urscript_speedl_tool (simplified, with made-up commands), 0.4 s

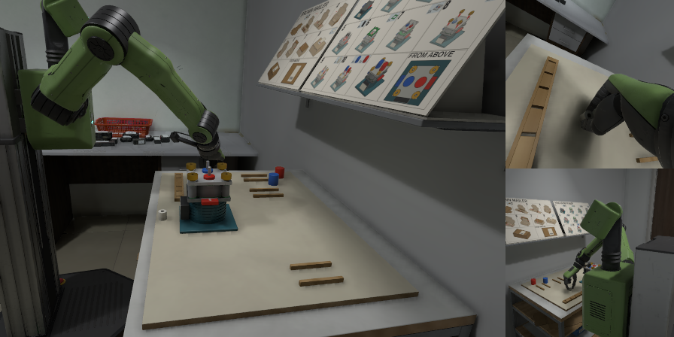R -114 340 904, 0 100 0, 15 0 99, 5, tips 15 32 124, 15 62 125, 7 44 69, -10 40 61. Base. Camera 1193, 2 30 95, 100 -7 0

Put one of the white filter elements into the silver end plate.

speedl(in_tool([-0.002, 0.001, -0.030, -0.04, 0.03, -0.04]), a=5)
rq_move(255)
set_thumb([0.000, 0.000, 0.000])
set_index([0.000, 0.000, 0.000])
set_middle([0.000, 0.000, -0.009])
set_ring([0.000, 0.003, -0.008])
set_base([0.000, 0.000, 0.000])
